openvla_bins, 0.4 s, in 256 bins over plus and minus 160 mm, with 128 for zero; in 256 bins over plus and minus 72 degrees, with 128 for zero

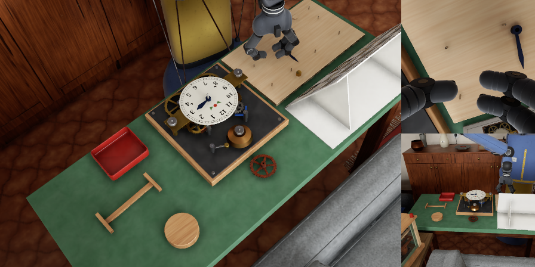R 211 -239 1336, 9 53 84, 96 -27 6, 22, tips 0 -23 159, 15 21 160, -15 21 160. Camera 1929, -10 -53 -84

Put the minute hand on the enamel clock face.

176 104 162 124 110 99 37 128 128 128 128 128 128 128 128 128
